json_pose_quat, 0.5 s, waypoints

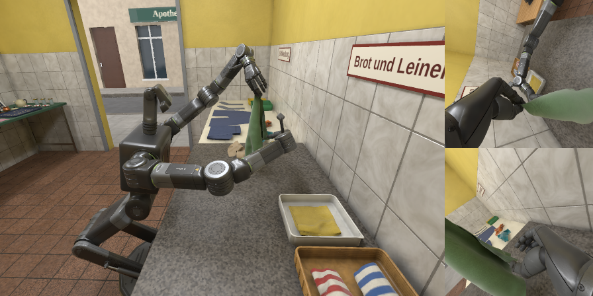R 644 25 217, -45 83 -34, 88 47 0, 30, tips 15 24 124, 21 69 126, 4 69 126, -13 70 121, -28 72 109. L 576 72 412, 49 -15 -86, 29 96 1, 0, tips 12 -45 124, 22 -49 125, 6 -53 126, -13 -47 121, -28 -49 109. Base. Camera 381 -968 604, 1 91 -41, 100 -3 -3
{"right": {"position": [0.644, 0.025, 0.217], "rotation": [0.494, -0.420, -0.702, -0.295], "gripper": 0.030, "thumb": [0.015, 0.024, 0.124], "index": [0.021, 0.069, 0.126], "middle": [0.004, 0.069, 0.126], "ring": [-0.013, 0.070, 0.121], "little": [-0.028, 0.072, 0.109]}, "left": {"position": [0.576, 0.072, 0.412], "rotation": [0.265, 0.142, 0.953, -0.037], "gripper": 0.000, "thumb": [0.012, -0.045, 0.124], "index": [0.022, -0.049, 0.125], "middle": [0.006, -0.053, 0.126], "ring": [-0.013, -0.047, 0.121], "little": [-0.028, -0.049, 0.109]}, "base": [0.000, 0.000, 0.000]}

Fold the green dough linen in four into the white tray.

{"right": {"position": [0.628, 0.053, 0.204], "rotation": [0.492, -0.422, -0.703, -0.292], "thumb": [0.015, 0.024, 0.125], "middle": [0.004, 0.070, 0.126], "little": [-0.027, 0.072, 0.109]}, "left": {"rotation": [0.265, 0.143, 0.953, -0.036], "thumb": [0.019, -0.078, 0.106], "index": [0.018, -0.029, 0.116], "middle": [0.005, -0.041, 0.120]}}
